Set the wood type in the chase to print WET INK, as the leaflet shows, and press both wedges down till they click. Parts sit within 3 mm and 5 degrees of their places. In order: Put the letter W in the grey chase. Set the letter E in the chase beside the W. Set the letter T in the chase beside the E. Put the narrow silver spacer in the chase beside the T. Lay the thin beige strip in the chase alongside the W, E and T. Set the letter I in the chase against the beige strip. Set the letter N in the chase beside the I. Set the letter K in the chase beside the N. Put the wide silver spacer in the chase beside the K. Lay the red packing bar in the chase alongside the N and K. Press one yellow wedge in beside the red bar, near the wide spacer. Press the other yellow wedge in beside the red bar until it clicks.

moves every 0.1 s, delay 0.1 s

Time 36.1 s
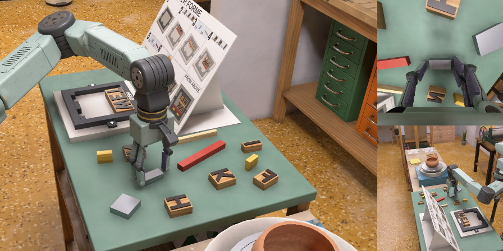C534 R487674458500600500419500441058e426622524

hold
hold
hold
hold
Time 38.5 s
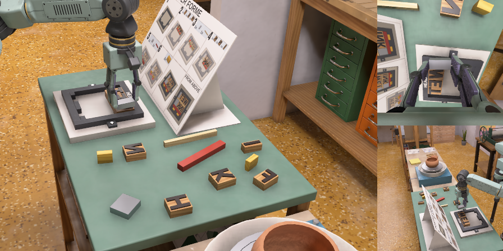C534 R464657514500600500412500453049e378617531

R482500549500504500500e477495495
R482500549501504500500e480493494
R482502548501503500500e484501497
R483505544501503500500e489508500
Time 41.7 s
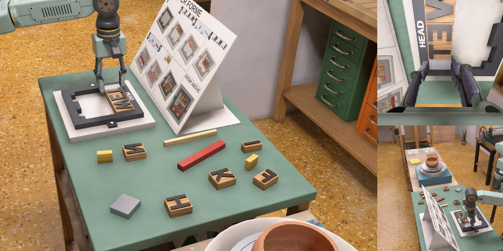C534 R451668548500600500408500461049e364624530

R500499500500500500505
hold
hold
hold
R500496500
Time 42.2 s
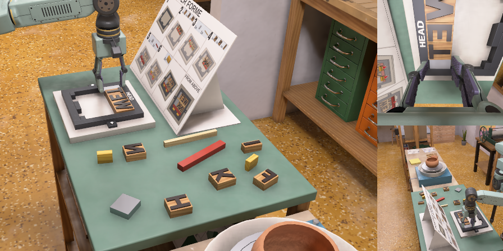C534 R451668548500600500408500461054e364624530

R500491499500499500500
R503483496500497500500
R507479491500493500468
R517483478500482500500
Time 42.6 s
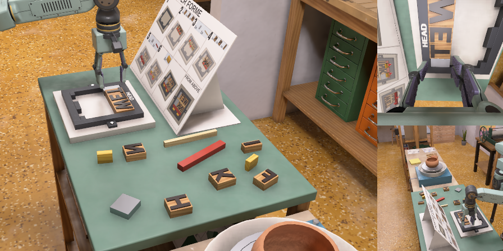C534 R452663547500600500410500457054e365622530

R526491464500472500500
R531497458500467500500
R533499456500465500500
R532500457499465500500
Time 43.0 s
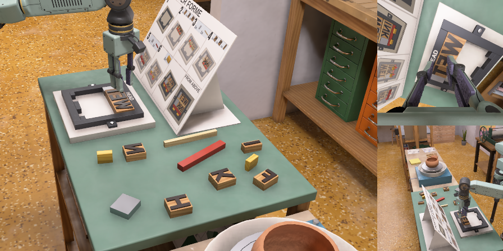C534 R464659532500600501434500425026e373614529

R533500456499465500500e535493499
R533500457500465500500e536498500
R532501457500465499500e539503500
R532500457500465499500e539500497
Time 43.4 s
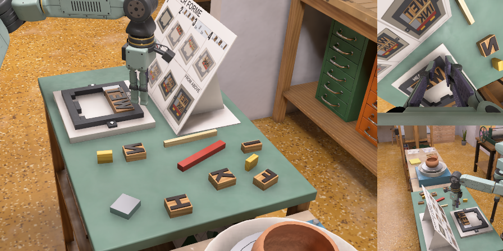C534 R478659514499600501480500402022e388610529

R532501457499466499500e541504496
R531504459499467500500e540501493
R528509463500470500500e537503492
R518513476500480499500e526512497
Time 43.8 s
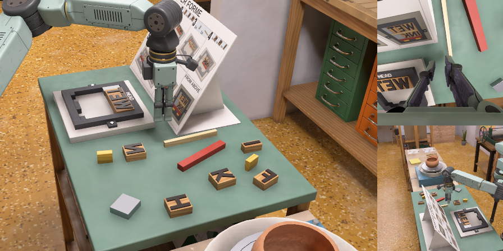C534 R492660496499600500529500404022e406610527

R509515487500489499500e514516502
R502510497
R501504500
hold
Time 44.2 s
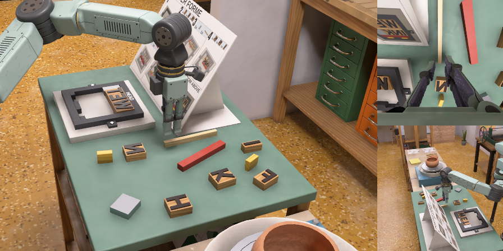C534 R496665491500600500542500409022e413614526

hold
hold
R500509500
R500518500
R500521501
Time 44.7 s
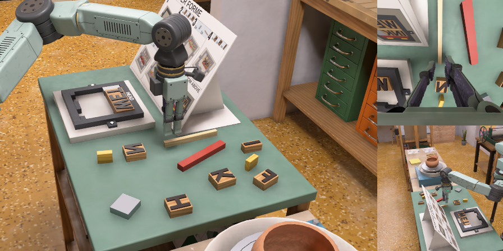C534 R496666491500600500542500409022e413615527

R500518501
R500511501
hold
hold
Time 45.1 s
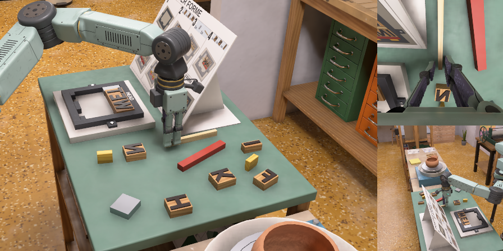C534 R496674492500600500542500409022e413618528

R500500500500500500478
hold
hold
hold
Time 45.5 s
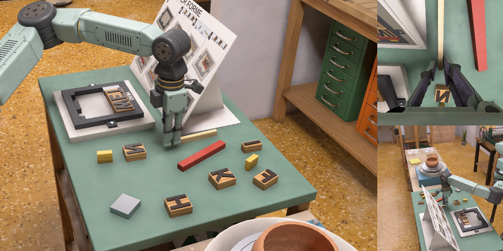C534 R496674492500600500542500409015e413618528

hold
hold
hold
hold
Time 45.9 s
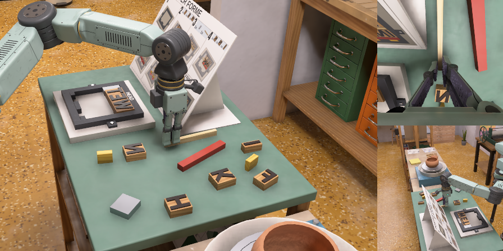C534 R496674492500600500542500409009e413618528

hold
hold
R500496500
R500490499
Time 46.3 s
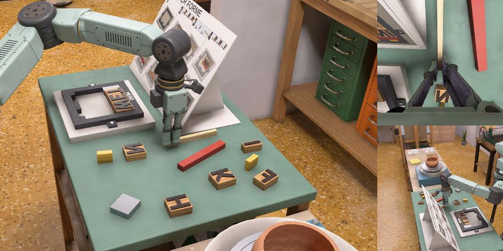C534 R496674492500600500542500409009e413618528

R500481500
R500473499500503500500
R497468495500513500500
R494468491500524500500
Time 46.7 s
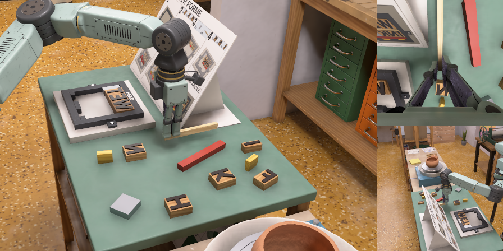C534 R496667491500600500541500409009e413615527

R487479496500533500500
R480492506500538501500
R472500521500536501500
R467500534500533501500e460511513
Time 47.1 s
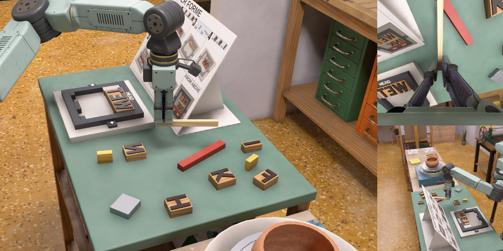C534 R491657490500600500498500400009e410615528

R465500541500528500500e454504509
R466500542500524500500e454504507
R466500543500523501500e454499503
R466501543500522501500e456498500
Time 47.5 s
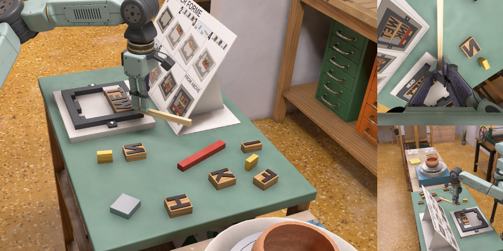C534 R476657506501600500456500410009e392618532

R466500543501522501500e456494496
R466500543501522500500e460500496
R466500544500523500500e462499494
R466501543500522500500e466500493
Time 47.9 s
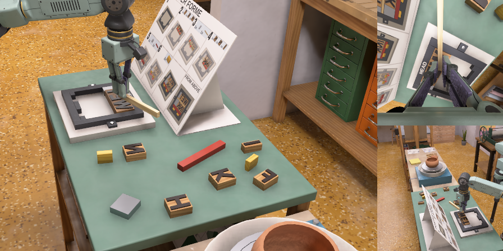C534 R461657524500600500430500429009e373617531

R467501541501521501500e471504494
R470503538501520501500e475503494
R479507527500515500500e482496493
R487509516500509500500e488496495
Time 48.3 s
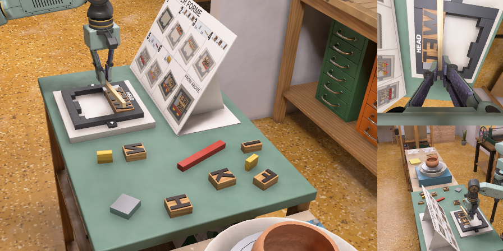C534 R447658541500600500412500453009e360619528

R495507506
R499504502
hold
hold
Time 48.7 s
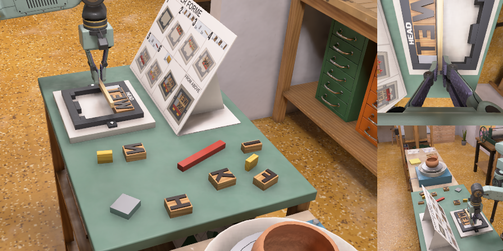C534 R444661545500600500408500461009e357618526

hold
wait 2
R501503499502501501500
R501506498504501501500
R501508497503500501500
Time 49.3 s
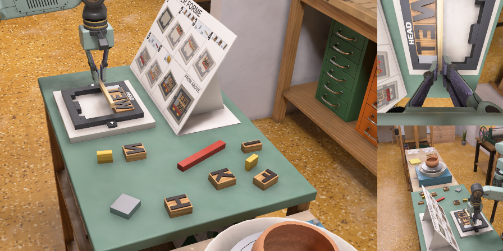C534 R444662545500600501408500461009e357618526

R500507498502500501500
R501505498
R501503498500500500500
R500503499
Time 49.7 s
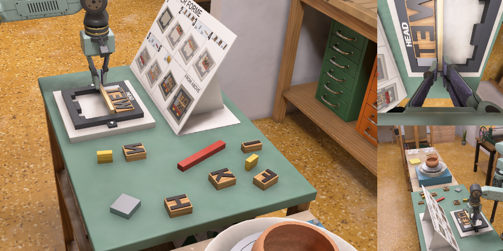C534 R444664544498600504408500461009e357618527

R500504500499500500500
R502506501498500499500
R504507502497500499500
R503505502497500499500
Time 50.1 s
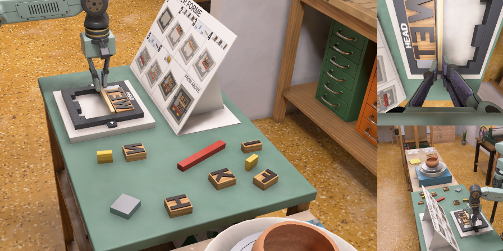C534 R445666544499600503408500461009e357619527

R501503501
hold
hold
hold
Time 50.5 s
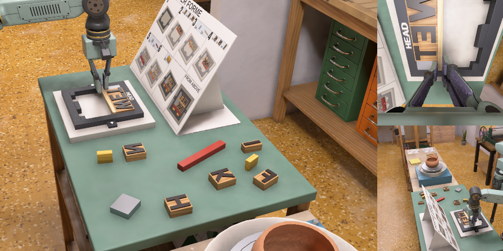C534 R445668545500600500408500461009e358621528

R500500500500500500510
R500500500500500500504
hold
hold
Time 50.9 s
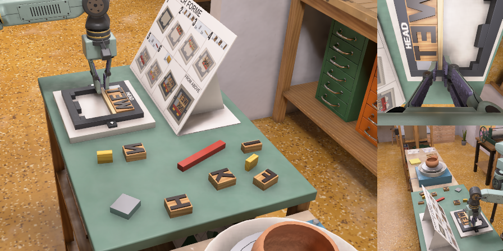C534 R445668545500600500408500461014e358621528

R500499500
R500495500
R501490500
R503483497
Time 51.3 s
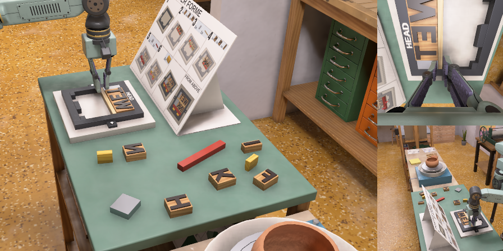C534 R445666545500600500408500461013e358621527

R507479491500500500540
R517484478500500500540
R527491465500500500540
R532498459500500500540
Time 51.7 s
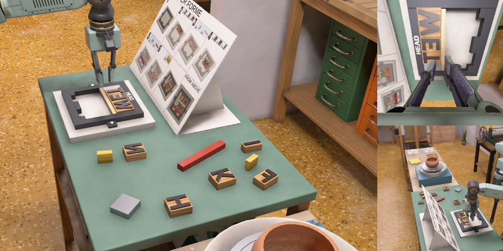C534 R450659538500600500408500461023e361616527

R533499458500501500535
R532500457
R532500458
R533500458
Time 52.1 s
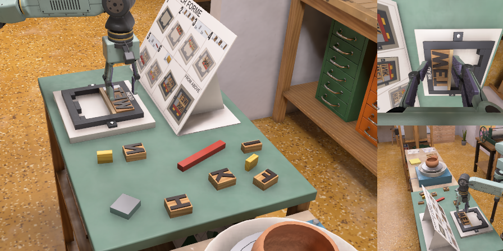C534 R465659520500600501408500462058e374613529

R533500458
R534500457
R534500458e545505498
R536500463499501499500e547509497
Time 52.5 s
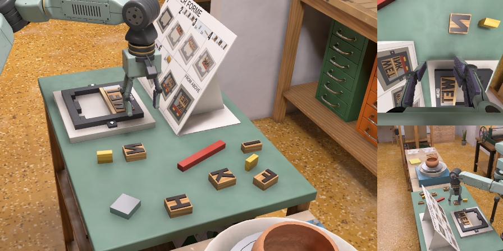C534 R479659502499600501408500462062e391609528

R541500467
R546500472
R549500479
R551500487
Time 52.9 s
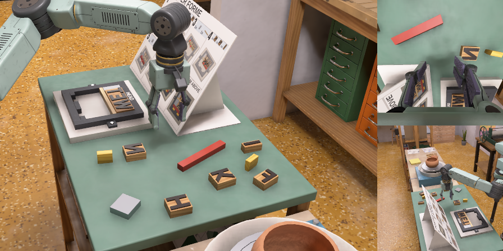C534 R497659489499600500407499463062e412610525

R553500494
R553501499500501499500
R554501503
R554500505501501499500
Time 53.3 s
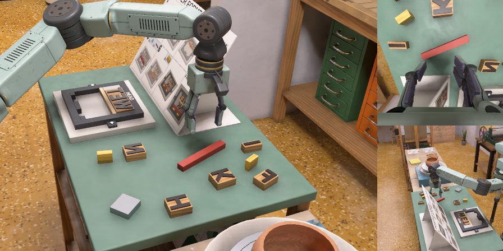C534 R520659487499600499407499463062e433612516

R554500505
R551504505
R548508505
R532511504
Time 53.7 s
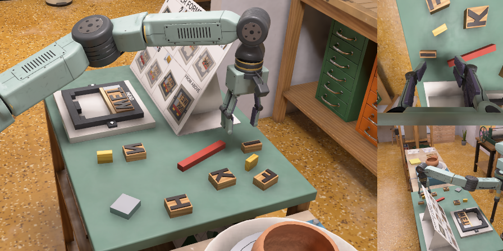C534 R539659489499600499407499464062e452616501

R517513503
R506509504
hold
R500501501
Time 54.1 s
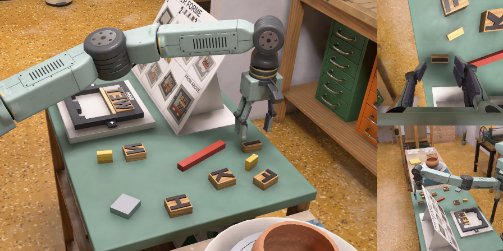C534 R548664490500600500407500464062e460620493

hold
hold
R500509500
R500518500e498504505
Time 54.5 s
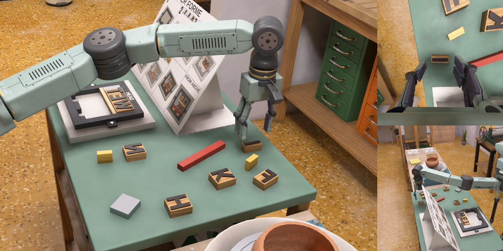C534 R548664490500600500407500464062e460620494

R500522501
R500517501
R499510500
R500504500
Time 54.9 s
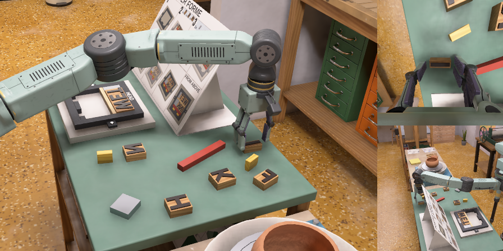C534 R548672490500600500407500464062e459622496

hold
R500500500500501500477
R500500500
R500500500500500500500
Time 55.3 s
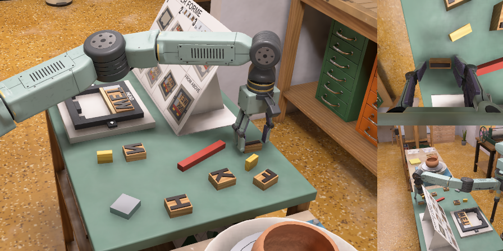C534 R548673490500600500407500465061e459622496

hold
hold
hold
hold
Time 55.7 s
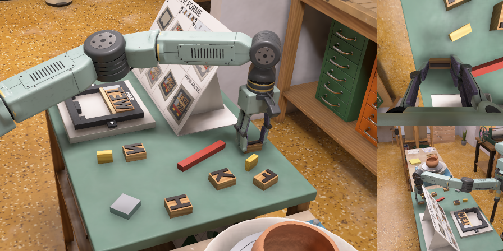C534 R548673490500600500407500464049e459622496

hold
hold
hold
R500496500
